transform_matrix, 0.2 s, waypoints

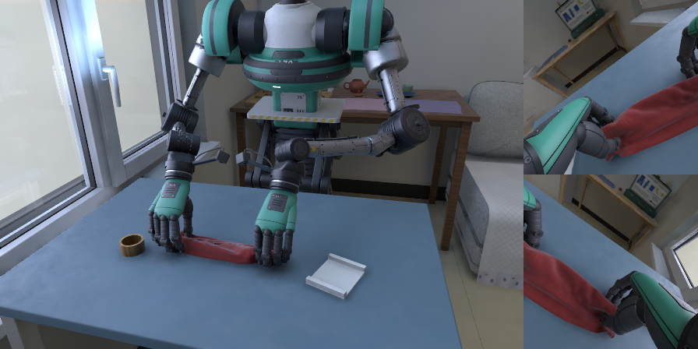R 540 -131 16, 0 8 -100, 100 0 0, 23, tips 15 27 125, 21 64 125, 4 67 125, -13 57 122, -28 70 110. L 541 60 16, 0 -8 -100, -100 -1 0, 17, tips 15 -29 125, 21 -59 127, 4 -62 126, -13 -58 122, -28 -61 109. Base. Camera 1180 264 478, -88 -29 -39, -30 95 -3
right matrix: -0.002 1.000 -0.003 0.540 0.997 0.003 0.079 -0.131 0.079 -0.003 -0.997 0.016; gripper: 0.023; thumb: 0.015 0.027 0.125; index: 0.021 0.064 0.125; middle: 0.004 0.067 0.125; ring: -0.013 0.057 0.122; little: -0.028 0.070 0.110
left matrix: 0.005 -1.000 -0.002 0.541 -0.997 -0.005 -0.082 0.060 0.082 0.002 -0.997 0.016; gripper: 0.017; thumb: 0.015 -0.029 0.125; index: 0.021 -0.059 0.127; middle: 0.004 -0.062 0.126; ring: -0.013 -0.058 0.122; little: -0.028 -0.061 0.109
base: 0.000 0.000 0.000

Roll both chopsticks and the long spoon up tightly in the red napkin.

right matrix: -0.002 1.000 -0.007 0.541 0.997 0.002 0.079 -0.131 0.079 -0.006 -0.997 0.013; gripper: 0.007; thumb: 0.015 0.033 0.125; index: 0.021 0.058 0.125; middle: 0.004 0.062 0.125; ring: -0.013 0.051 0.122; little: -0.028 0.065 0.110
left matrix: 0.006 -1.000 -0.003 0.542 -0.997 -0.006 -0.082 0.060 0.082 0.003 -0.997 0.014; gripper: 0.000; thumb: 0.015 -0.035 0.124; index: 0.021 -0.051 0.125; middle: 0.004 -0.056 0.126; ring: -0.013 -0.052 0.122; little: -0.028 -0.056 0.109
